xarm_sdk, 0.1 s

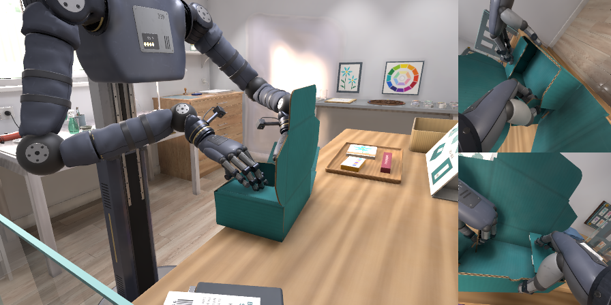R 437 -51 931, 36 16 -92, 92 -23 32, 95, tips 17 -7 124, 21 102 126, 5 104 125, -13 104 121, -28 101 104. L 493 96 890, 32 0 -95, -4 100 -1, 0, tips 18 -44 122, 21 -56 126, 5 -52 124, -12 -48 120, -28 -51 110. Base. Camera 755 -585 1195, -54 79 -29, 83 56 -2
right.set_servo_cartesian([437.2, -51.2, 931.2, 160.9, -13.0, 80.7])
right.set_gripper_position(837)
right.move_thumb(17.1, -6.9, 123.5)
right.move_index(20.7, 101.8, 125.5)
right.move_middle(4.6, 103.6, 125.3)
right.move_ring(-12.7, 104.4, 121.4)
right.move_little(-28.0, 101.1, 104.1)
left.set_servo_cartesian([493.4, 95.9, 890.4, -179.5, 18.7, -177.6])
left.set_gripper_position(0)
left.move_thumb(18.1, -43.9, 121.5)
left.move_index(20.6, -56.2, 125.7)
left.move_middle(4.8, -51.5, 123.8)
left.move_ring(-12.2, -47.8, 119.8)
left.move_little(-27.9, -50.7, 109.6)
base.move(0.0, 0.0, 0.0)

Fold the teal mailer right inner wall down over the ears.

right.set_servo_cartesian([440.2, -54.6, 925.4, 161.9, -10.6, 84.0])
right.set_gripper_position(805)
right.move_thumb(17.2, -6.0, 123.5)
right.move_index(21.3, 102.9, 124.5)
right.move_middle(4.6, 100.7, 126.2)
right.move_ring(-12.6, 102.7, 122.0)
right.move_little(-28.1, 102.6, 103.3)
left.set_servo_cartesian([490.6, 97.2, 879.2, -180.0, 17.4, -177.9])
left.move_thumb(20.6, -74.6, 102.8)
left.move_index(19.3, -33.2, 114.6)
left.move_middle(4.4, -42.8, 119.5)
left.move_ring(-12.0, -47.0, 119.5)
left.move_little(-27.8, -51.5, 109.6)
